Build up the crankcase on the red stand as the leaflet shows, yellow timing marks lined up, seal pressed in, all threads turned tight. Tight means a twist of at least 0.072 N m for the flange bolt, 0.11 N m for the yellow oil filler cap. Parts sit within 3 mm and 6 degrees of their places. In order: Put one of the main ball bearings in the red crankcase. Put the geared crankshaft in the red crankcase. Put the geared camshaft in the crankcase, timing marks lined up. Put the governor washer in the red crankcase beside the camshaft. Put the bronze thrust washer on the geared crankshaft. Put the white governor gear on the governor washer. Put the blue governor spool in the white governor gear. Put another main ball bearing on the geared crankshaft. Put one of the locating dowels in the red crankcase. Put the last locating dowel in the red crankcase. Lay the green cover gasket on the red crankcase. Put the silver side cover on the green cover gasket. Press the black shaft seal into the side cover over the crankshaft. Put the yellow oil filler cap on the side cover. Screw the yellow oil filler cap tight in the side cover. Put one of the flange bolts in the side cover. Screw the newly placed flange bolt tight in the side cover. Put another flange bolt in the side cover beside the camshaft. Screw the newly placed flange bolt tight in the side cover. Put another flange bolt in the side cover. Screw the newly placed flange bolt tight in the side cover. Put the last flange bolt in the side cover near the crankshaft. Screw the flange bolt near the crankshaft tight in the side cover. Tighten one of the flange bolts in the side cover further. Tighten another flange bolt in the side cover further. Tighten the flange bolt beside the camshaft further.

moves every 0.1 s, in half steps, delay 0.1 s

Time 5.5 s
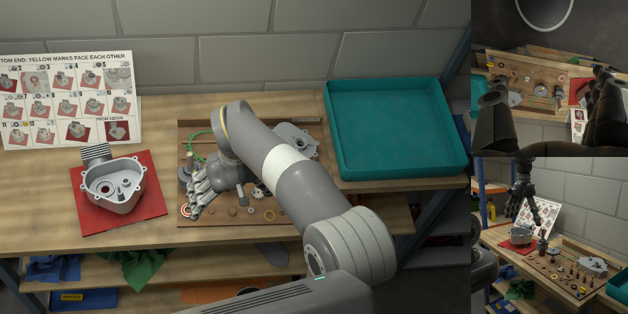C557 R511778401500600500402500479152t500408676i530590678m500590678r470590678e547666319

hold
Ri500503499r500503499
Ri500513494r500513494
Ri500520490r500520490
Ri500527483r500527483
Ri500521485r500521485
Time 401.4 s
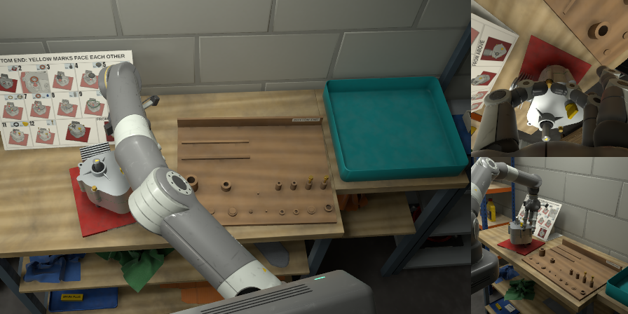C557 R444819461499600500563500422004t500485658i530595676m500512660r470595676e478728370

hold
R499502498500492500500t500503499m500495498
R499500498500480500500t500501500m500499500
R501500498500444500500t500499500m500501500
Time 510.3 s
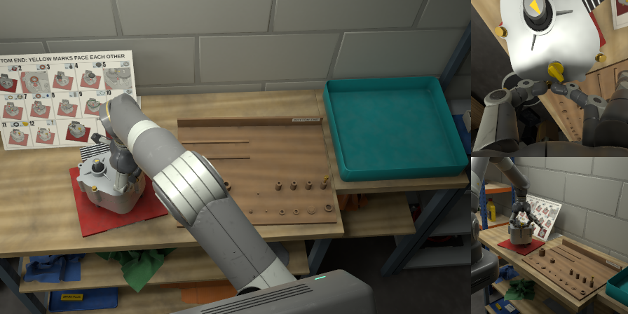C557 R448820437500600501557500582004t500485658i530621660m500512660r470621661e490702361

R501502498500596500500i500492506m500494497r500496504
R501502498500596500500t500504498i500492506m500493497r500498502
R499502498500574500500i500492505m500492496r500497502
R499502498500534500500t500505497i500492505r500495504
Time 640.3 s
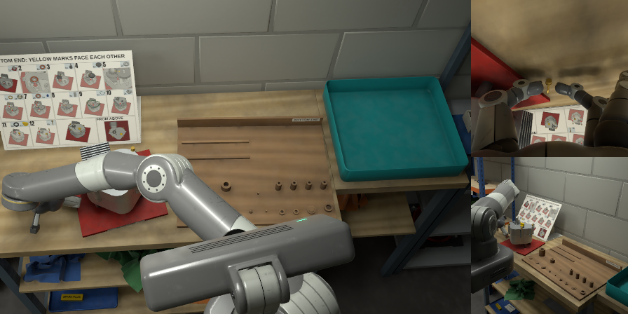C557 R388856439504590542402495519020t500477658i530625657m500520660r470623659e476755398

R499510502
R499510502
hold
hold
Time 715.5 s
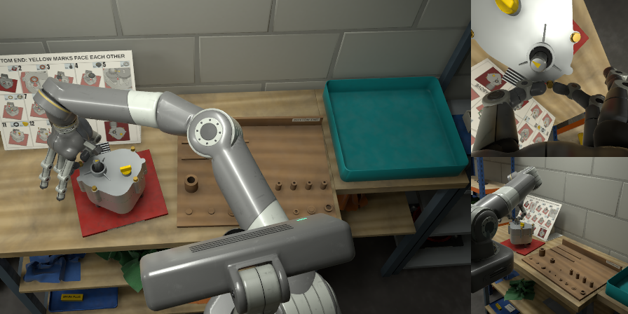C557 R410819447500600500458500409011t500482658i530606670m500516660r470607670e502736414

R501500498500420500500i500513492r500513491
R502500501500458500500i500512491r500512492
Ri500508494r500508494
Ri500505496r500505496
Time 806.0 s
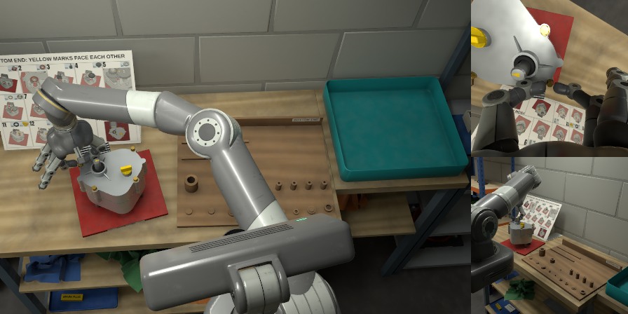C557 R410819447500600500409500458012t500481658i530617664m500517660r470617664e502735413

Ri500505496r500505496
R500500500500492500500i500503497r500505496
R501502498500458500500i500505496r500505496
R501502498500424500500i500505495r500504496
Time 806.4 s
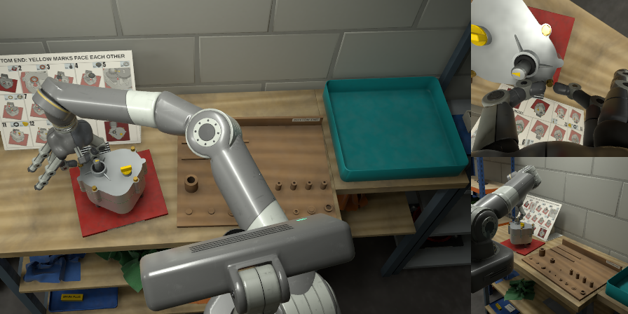C557 R410819447500600500416500446012t500481658i530620661m500517660r470623659e502735413

R500500500500410500500e499504502
R500500500500406500500r500503497
R502502501500406500500r500503497
R502502501500406500500e499504502
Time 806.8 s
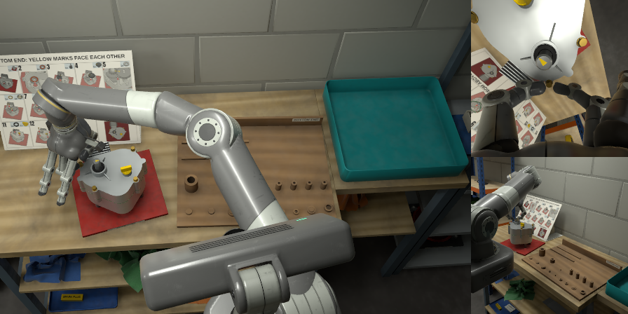C557 R410819447500600500473500404012t500481658i530624657m500517660r470622660e502735413

R500502500500424500500
R500506500500462500500
Rr500503497
R501502498
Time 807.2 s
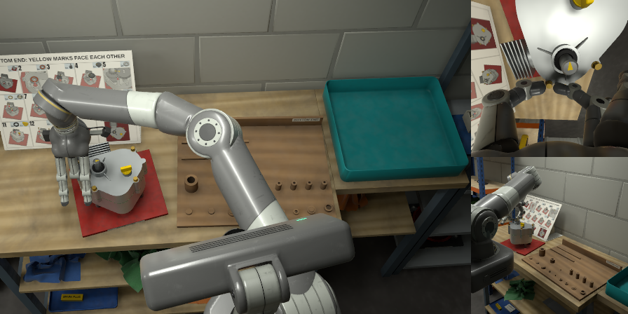C557 R410820447500600500508500400012t500481658i530624657m500517660r470620661e502736414

hold
Rr500503497
hold
R500500500t500505499m500495500r500505495
hold
Rt500505500m500495500
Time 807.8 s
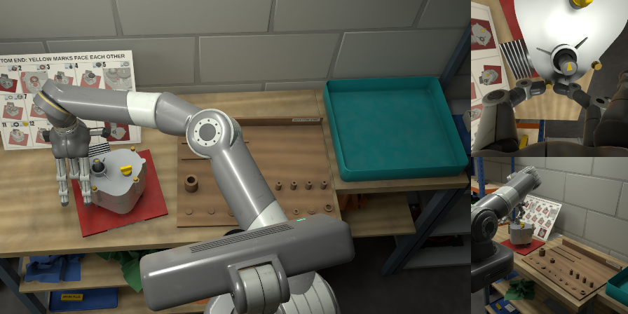C557 R410820447500600500507500400008t500483658i530624657m500514660r470619662e502736414

Rt500499500m500495500
Rt500501499m500497498
Rt500506496i500496504m500489493r500503498
Rt500512492i500494505m500482488r500499501
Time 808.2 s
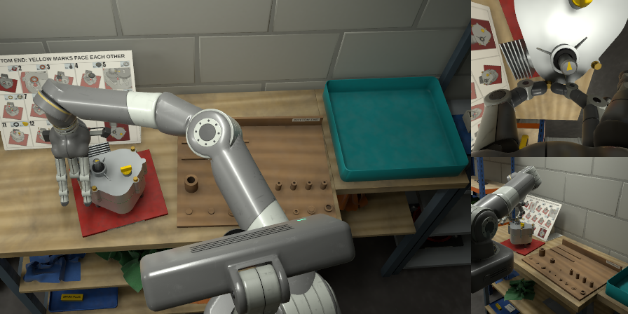C557 R410820447500600500507500400005t500484658i530624657m500512660r470619662e502736414

Rt500514491i500493506m500479486r500495504
Rt500515491i500492506m500478486r500492506
Ri500492506r500492506
R500502500i500492506r500494504
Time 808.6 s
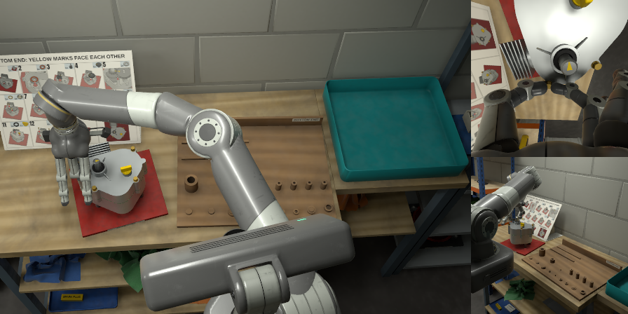C557 R410820447500600500507500400005t500484658i530616664m500512660r470614666e502736414

R500506500i500492505r500494504
R500508500500502500500i500492505r500495503
R500512500500506500500i500492505r500495503
R500514500501512498500i500492505r500496502
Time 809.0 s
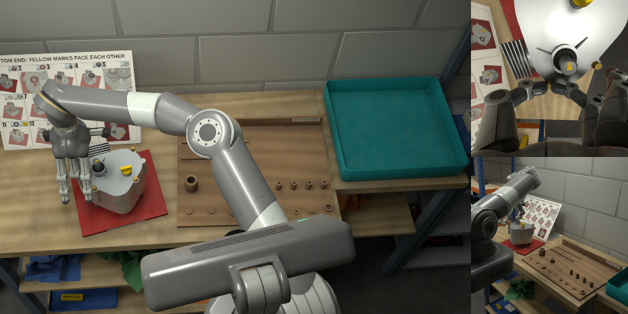C557 R410820447500600500506500400004t500485658i530606671m500512660r470607671e502736414

R500514500499520498500i500493504r500496502
R500516500498520499500r500496502
Rr500496502
Ri500498500r500496502
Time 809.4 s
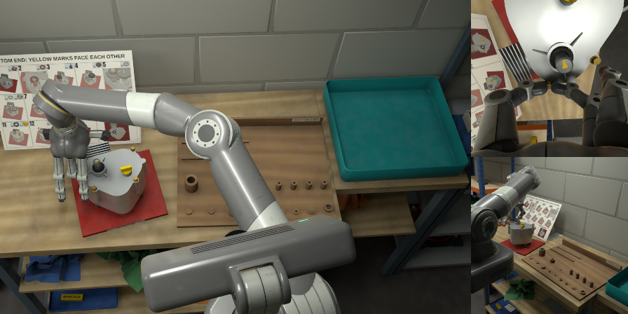C557 R410820447500600500494500400005t500484658i530598675m500513660r470602673e501736413

R502514501501502498500
Ri500498501r500497501
hold
R502514501498510499500i500498501r500497501
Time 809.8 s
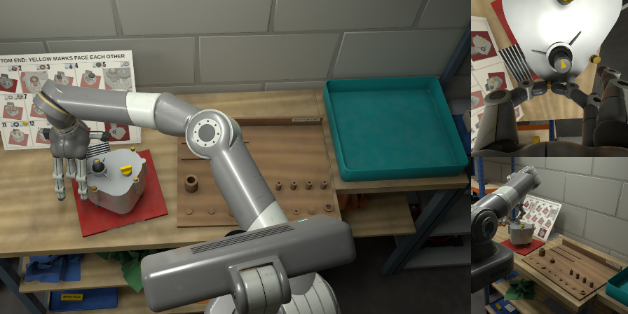C557 R410820447500600501493501400005t500484658i530596676m500513660r470597675e501736413

R500514500498530499500e501512504
R500514500500544500500e503510505
R500514500500548500500e499508504
R502514501499550498500e498510501
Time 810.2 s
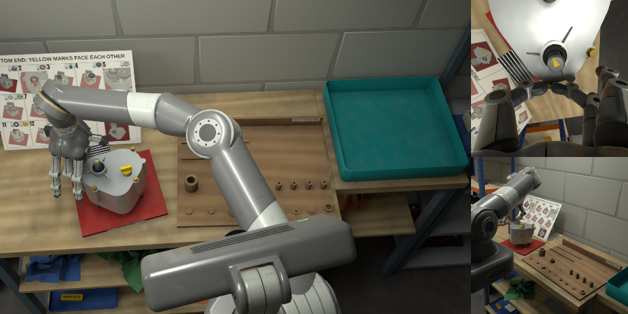C557 R410820447500600501470500405005t500484658i530594677m500513660r470595676e502736414

R502514501499550498500
R500512500500540500500
R500512500500520500500
hold
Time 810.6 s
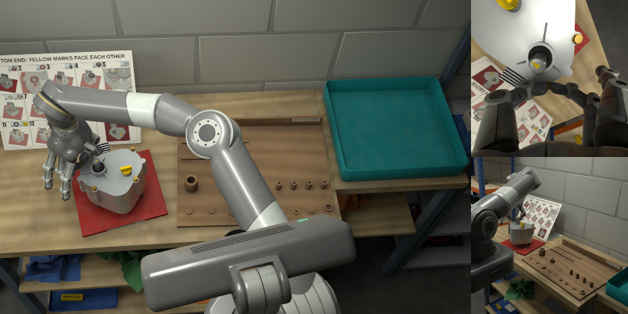C557 R410821447500600500442500419004t500485657i530594677m500512660r470595676e502736414

hold
R500512500500516500500
R499512502500530500500
R499512502501534498500
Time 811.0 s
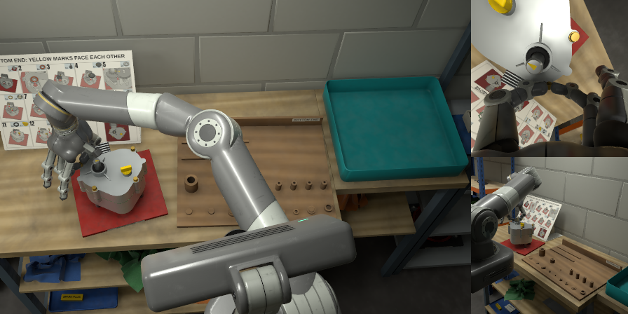C557 R410821447500600500435500424004t500485657i530594677m500512660r470595676e502736414

R499512502501532498500
R499512502500520500500
hold
Rt500513493
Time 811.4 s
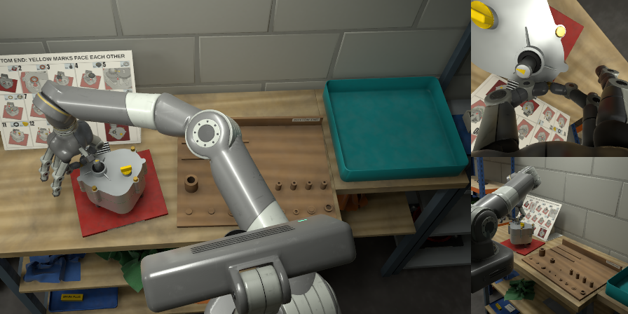C557 R410821447500600500423500437000t500487656i530594677m500510659r470595676e501736414

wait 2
Rm500479487
hold
R501510502498510499500
R501510502498524499500t500510495i500501499m500482490
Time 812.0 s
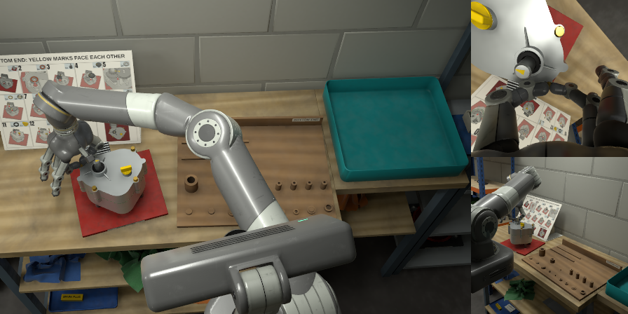C557 R410821447500600500421500439000t500487656i530594677m500510659r470595676e501736414

R501510502501532498500t500507496i500504498m500486492r500502499
R501512502501534498500t500505498i500507497m500489495r500506497e501510502
R501512502500526500500t500503499i500509496m500492497r500509496
R501512502500512500500i500509495r500510495
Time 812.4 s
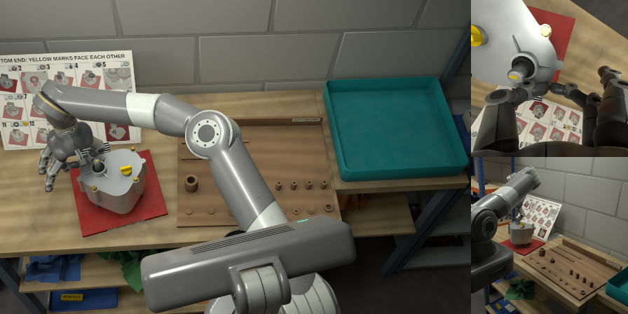C557 R410821447500600500409500458002t500486657i530601673m500511659r470601673e501736414

Rt500504499i500508495m500492496r500508495
hold
Ri500504498r500504497
hold
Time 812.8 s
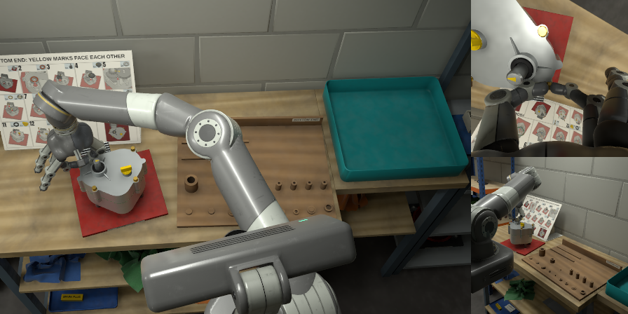C557 R410821447500600500409500459002t500486656i530610668m500511659r470610668e502736414

hold
R501506502t500502499m500495498
R501500502500496500500t500501500i500499500m500499500r500499501
R501494502500494500500t500498500m500501500
R501492502500494500500t500497500m500503500
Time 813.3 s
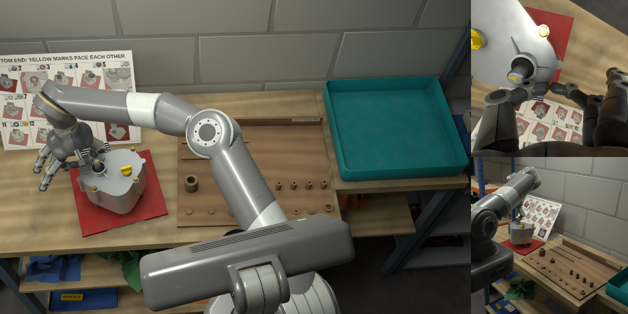C557 R410820447500600500410500457003t500486657i530609669m500512660r470610668e502736414

R501492502500496500500
hold
R500498500i500504497m500502500r500504497
Rt500499500i500510494r500510493
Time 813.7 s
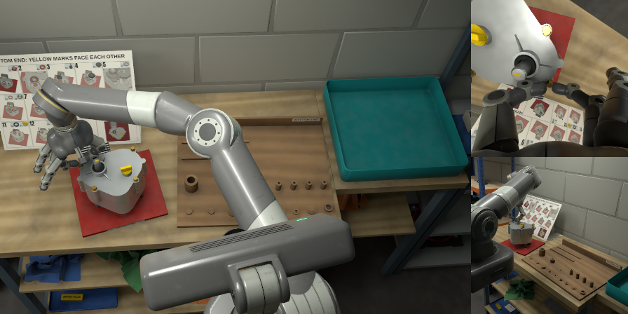C557 R410819447500600500411500455008t500483657i530610668m500515660r470610668e502735414

Rt500499501i500510493m500502500r500512491
Rt500498501i500509493r500510493
Rr500506495
Ri500503497r500503497
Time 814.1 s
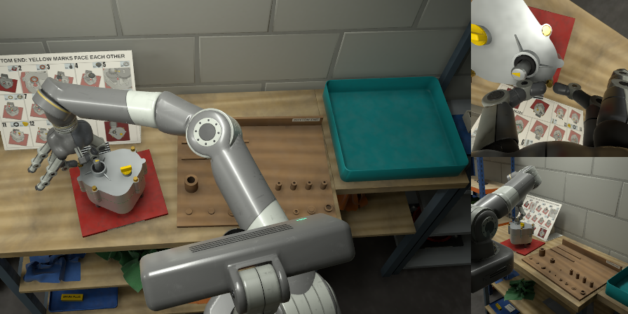C557 R410819447500600500411500455011t500482657i530620661m500516660r470623659e502735413

Ri500505496r500502498
hold
R500500500500492500500i500503497
R500500500500458500500i500505496
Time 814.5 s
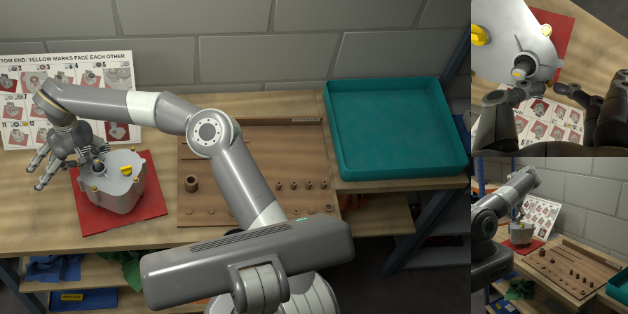C557 R410819447500600500412500453012t500481657i530621660m500516660r470624657e502735413

R500500500500424500500
R501500498500408500500e499504502
R502502499500406500500
R502502501500406500500i500502498
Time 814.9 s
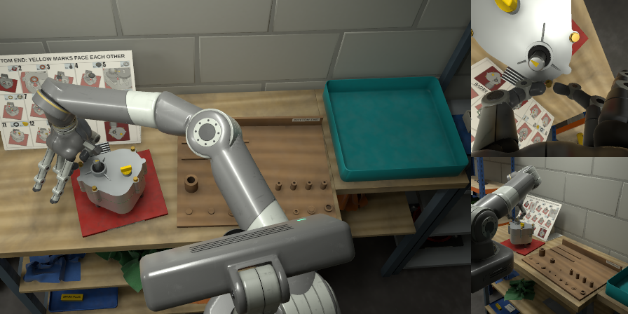C557 R410819447500600500459500409012t500481657i530624658m500516660r470625657e502735414

R500500500500404500500e498504501
R500502500500424500500
R502506501500462500500
R502506501
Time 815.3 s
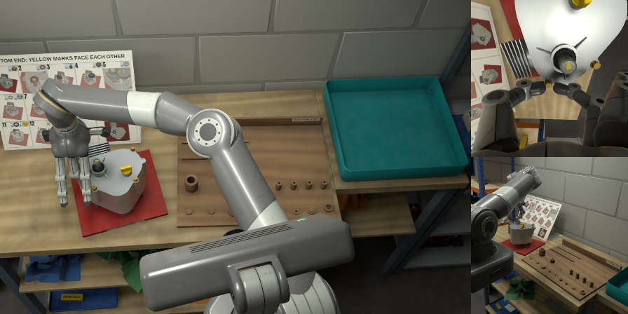C557 R410820447500600500512500401012t500481657i530623659m500516660r470625657e502736414

hold
hold
hold
Rt500505500i500502498m500496500
R500500500
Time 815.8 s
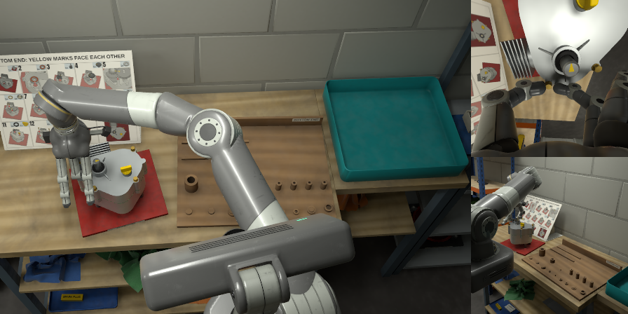C557 R410820447500600500512500401011t500482658i530623659m500516660r470625657e502736414

Rm500496500
Rt500499500m500495500
Rt500501499m500497499
Rt500502498i500501499m500496497r500497503
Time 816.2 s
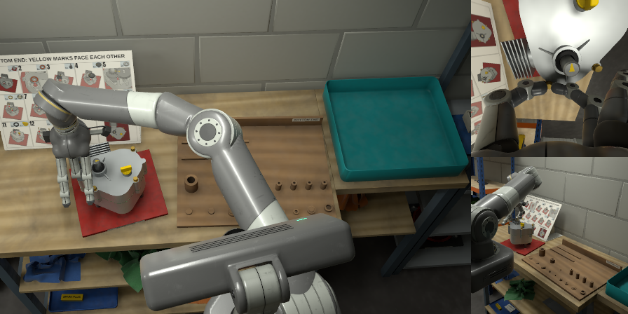C557 R410820447500600500512500401005t500483658i530622660m500512660r470625657e502736414

Rt500504498i500499500r500495505
Rm500496498r500494505
R500502500i500500499r500497503
R500504500
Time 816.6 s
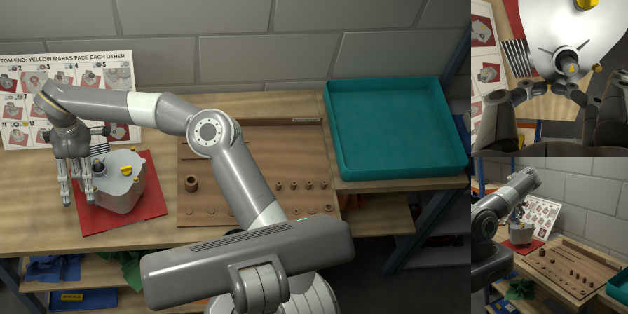C557 R410820447500600500511500401005t500484657i530616664m500512659r470619662e502736414

R500506500500502500500i500504497r500498501
R500510500500506500500r500499500
R500512500501514498500m500495498r500499501
R500512500501528498500t500504499i500501499m500494498r500498502
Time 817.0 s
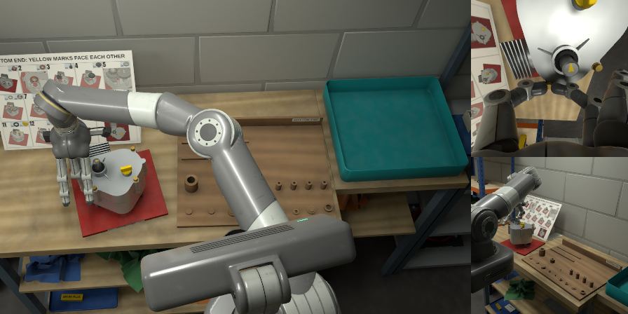C557 R410820447500600500506500400005t500484657i530619662m500513659r470618662e502736414

R500512500500538500500r500495503
R501512498498540499500t500505499i500499501m500492497r500499501
R501512498498540499500t500505498i500498502m500491496r500498501e499510504
R501512498500542500500r500496502e503508505
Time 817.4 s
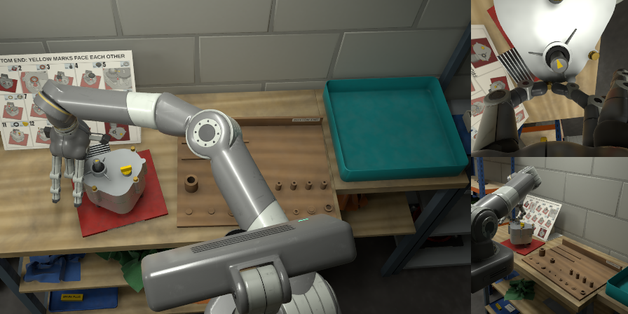C557 R410821447500600500477500403006t500484657i530618663m500513660r470616665e502736414

R501512498500542500500r500498501e499508504
R500512500499540498500r500498502
R500510500498532499500
R499510502500518500500t500506498m500490496r500497502
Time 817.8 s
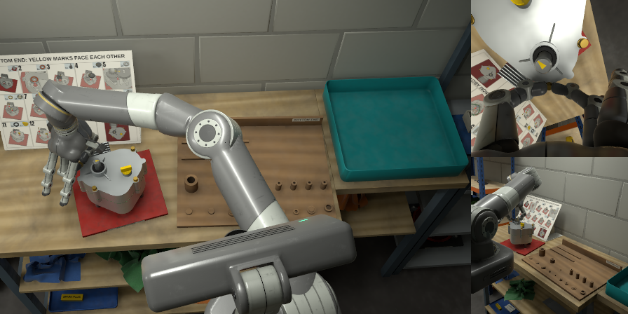C557 R410821447500600500450500413006t500484657i530617664m500513659r470612667e502736414

Rt500507497m500489495r500499500
hold
Rt500508497i500498501m500488494r500498501
R499506502500498500500t500504498i500499501m500493497r500498501
R500500500t500501500i500501499m500499500r500500501
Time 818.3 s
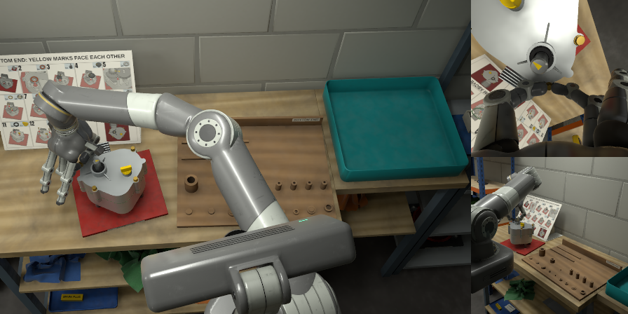C557 R410821447500600500448500415005t500484657i530615665m500513659r470610668e502736414

R500494500500496500500t500498500m500501500r500501500
R499492502500492500500t500498500m500502500
R499492502500492500500
R500494500i500503498m500502500r500504497
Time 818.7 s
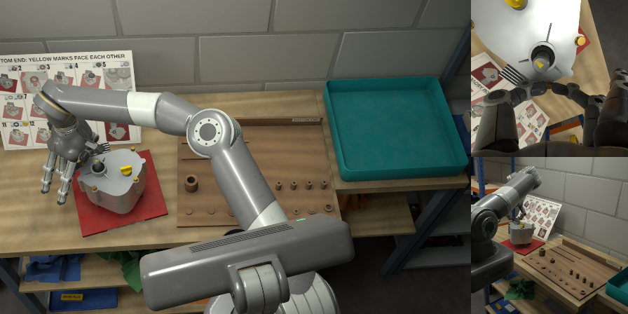C557 R410820447500600500452500412008t500483657i530616664m500514659r470610669e502735414

Rt500499500i500505496r500509493
Ri500506495m500501501r500511491
Rt500499501m500501501r500509492
Ri500504496r500506495
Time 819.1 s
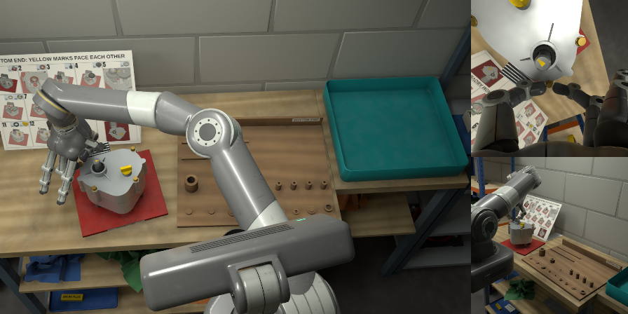C557 R410819447500600500453500412011t500482657i530621660m500516660r470619661e502735414

Rr500504497
Ri500503497
Ri500503497
R500488500
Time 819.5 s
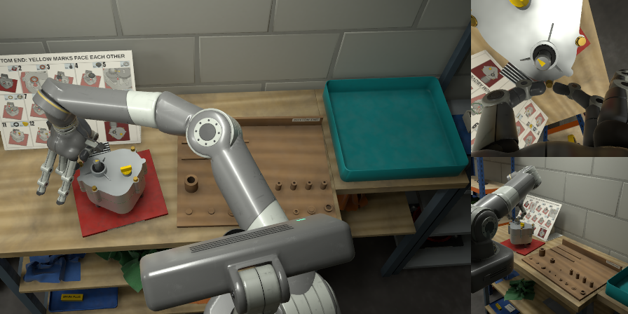C557 R410819447500600500453500412012t500481658i530621660m500516660r470625657e502735414

R500466500
R504442499500508500500i500503497
R511424497500524500500e512464493
R521428493500542500500i500503497
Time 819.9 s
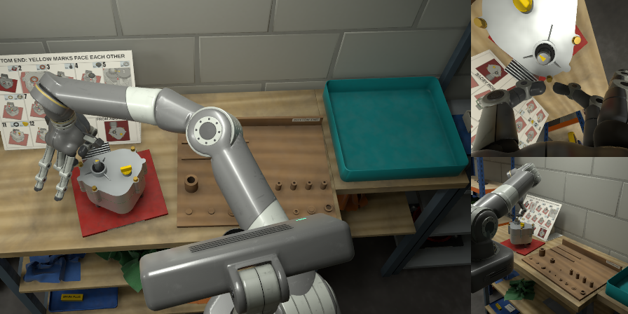C557 R411810447500600500448500414012t500481658i530620661m500516660r470624657e503729412

R529454491499562498500i500503497
R534478490498574499500
R534494490500578500500i500503497e539480509
R538500492500578500500i500503497e539486510
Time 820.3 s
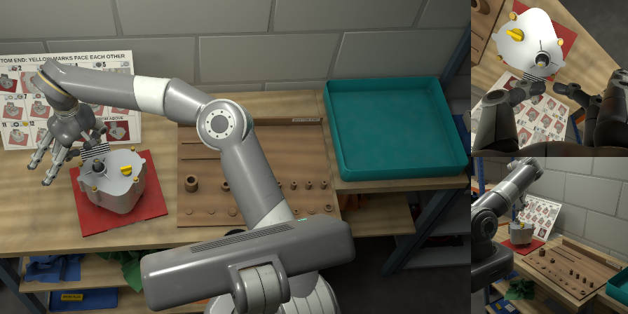C557 R417801445500600500414500449012t500481658i530618663m500516660r470624657e511722413

R538500492498576499500i500503497e538484506
R536498489498576499500e536484504
R534500489500578500500i500505496e536484504
R536500489500578500500i500506495e534484503
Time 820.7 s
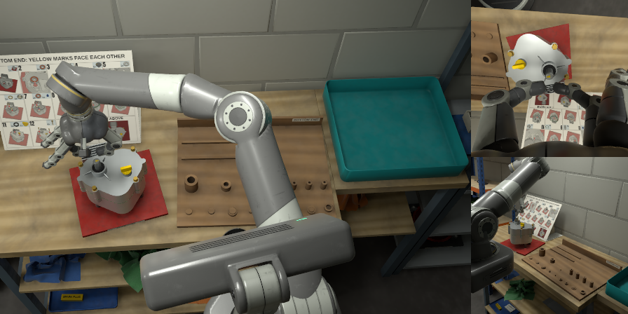C557 R425801443500600500400500507012t500481658i530616665m500516660r470624657e519719414

R538500492498578499500i500505496e535484501
R536500491498578499500i500505496e533486501
R534498490500578500500i500505496e534484499
R534498489500576500500i500505496e534482497
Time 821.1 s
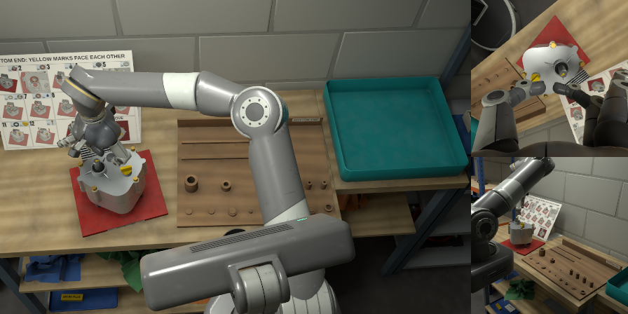C557 R433801441500600500422500562012t500481658i530621661m500516660r470624657e527715414

R536500489500576500500e532482496
R538500492500578500500e533482494
R536500491498578499500i500502498e531484494
R534504490498576499500e529486493
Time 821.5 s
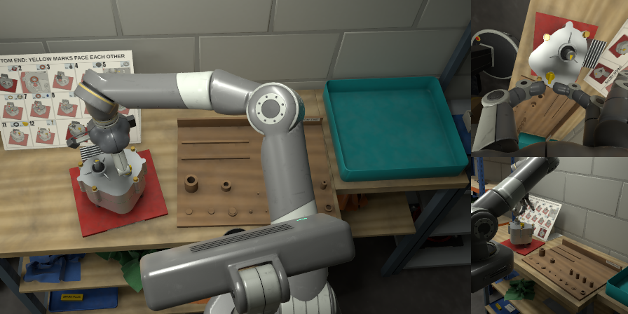C557 R441801438500600500471500596012t500481658i530623659m500516660r470624657e534711413

R534514490500576500500e528488495
R532534490500566500500e524498502
R522558494500548500500e513514512
R513568497500528500500e504526516
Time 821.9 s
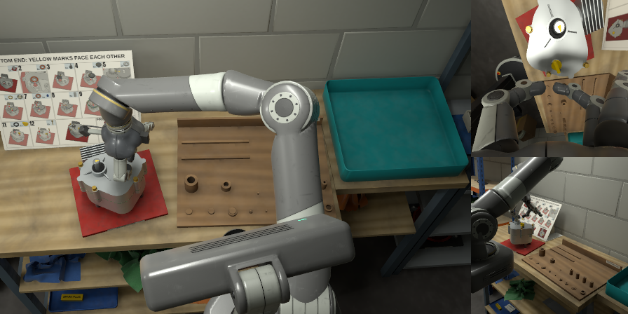C557 R448806436500600500523500597012t500481658i530623659m500516660r470624657e539711413

R504558499
R501534498500502500500
R502514499
hold
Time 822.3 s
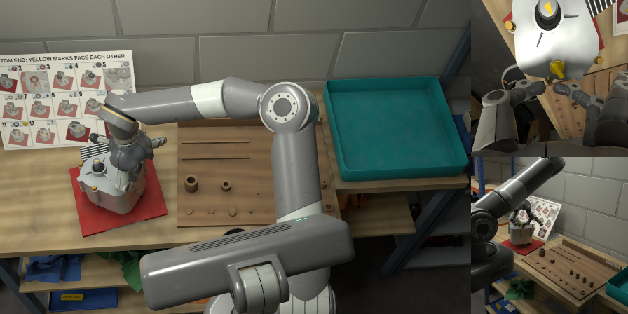C557 R449817436501600500532500595012t500481658i530623659m500516660r470624657e539714415

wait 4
R500500500
hold
hold
R498508501
